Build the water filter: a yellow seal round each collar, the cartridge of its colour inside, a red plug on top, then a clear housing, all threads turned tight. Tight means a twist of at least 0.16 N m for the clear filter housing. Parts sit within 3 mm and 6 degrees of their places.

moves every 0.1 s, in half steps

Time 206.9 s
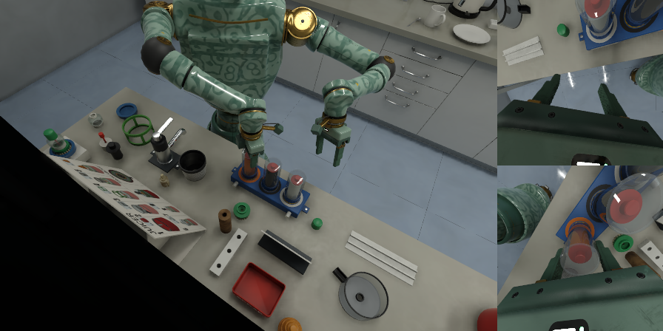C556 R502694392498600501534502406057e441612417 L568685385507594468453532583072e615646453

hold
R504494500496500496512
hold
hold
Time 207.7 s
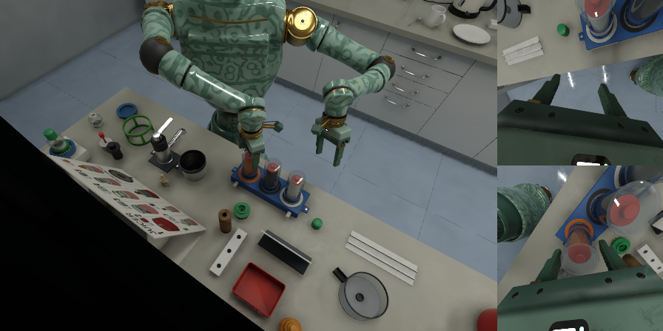C556 R503694392500600500544500410069e440612417 L568685385507594468453532583072e615646453

R498502502498408500500
R498500500498404502500
R498500500498406502500
R500500502498406502500
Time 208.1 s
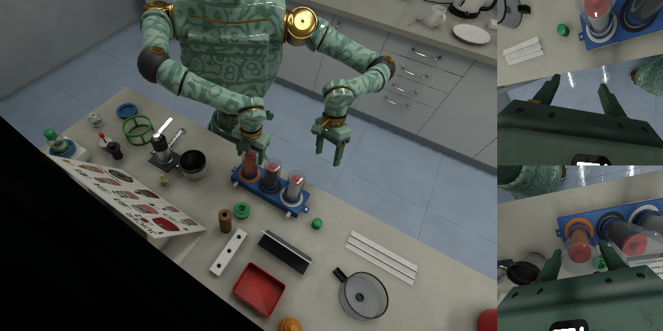C556 R503694392500600500591500459069e437619415 L568685385507594468453532583072e615646453

R500500502498406502500
R498500502498406502500
R498500502500404502500
R500500502500410502500
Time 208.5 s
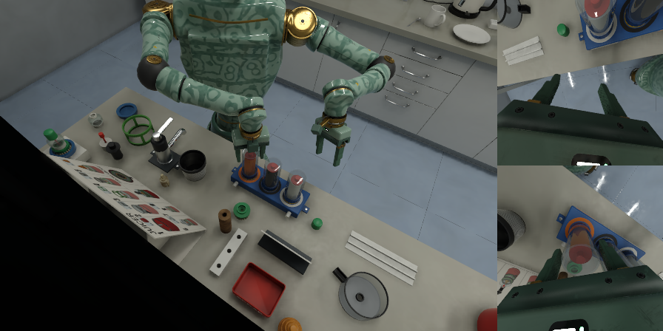C556 R502694392500600500598500519069e435625414 L568685385507594468453532583072e615646453

R500498502500444500500
hold
hold
R500500500500500500500
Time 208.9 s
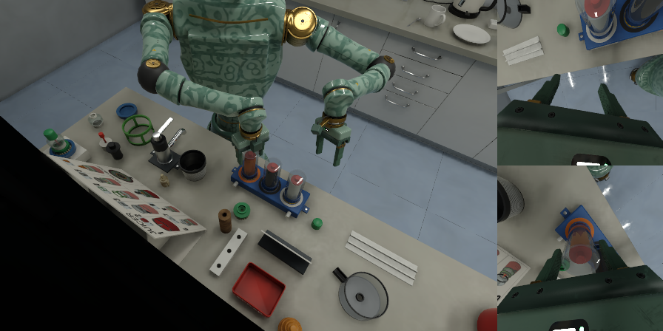C556 R503694392500600500586500551069e435627414 L568684385507594468453532583072e615646453

R500500500500500500479
hold
hold
hold
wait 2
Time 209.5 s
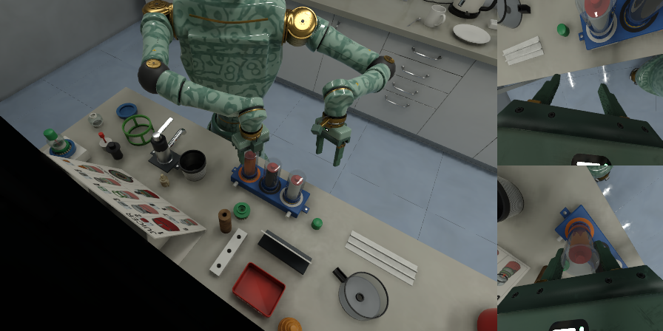C556 R503694392500600500586500551056e435627414 L568685385507594468453532583072e615646453

R500498502500526500500
R500498500500552500500
R500498500500562500500
R500498500500562500500
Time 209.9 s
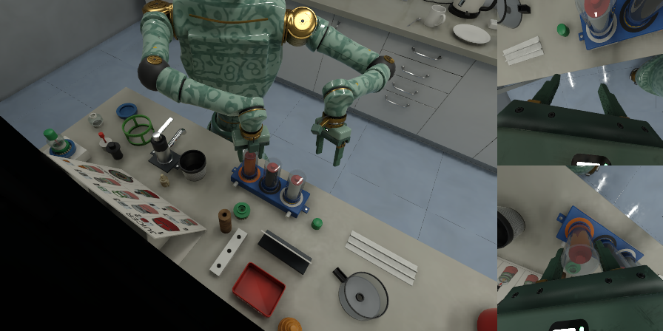C556 R503694392500600500599500517056e436625414 L568684385507594468453532582072e615646453

R500498500500552498500
R500498500500544498500
R500498500500538498500
R500498500500538498500
